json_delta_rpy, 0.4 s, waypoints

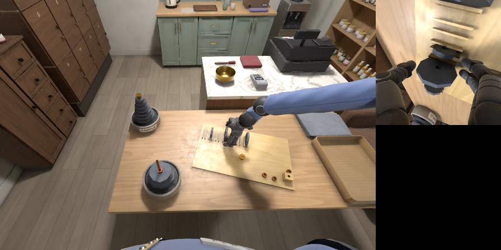R 778 -252 864, 32 19 -93, -95 10 -31, 107, tips 0 -65 177, 15 64 178, -15 64 178. Base. Head 0 50. Camera 135 -8 1726, 64 0 -77, 0 -100 0

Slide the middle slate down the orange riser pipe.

{"arm": {"position": {"x": 0.1, "y": 0.0, "z": 0.1}, "grip": 0.50, "thumb": {"thumb_x": 0.0, "thumb_y": 19.6, "thumb_z": 0.2}, "index": {"index_x": 0.0, "index_y": 0.3, "index_z": 0.0}, "middle": {"middle_x": 0.0, "middle_y": -21.0, "middle_z": 0.0}}, "base": {"forward": 0.3, "left": -0.4, "turn_left": 0.0}, "head": {"pan": 0.3, "tilt": 0.0}}
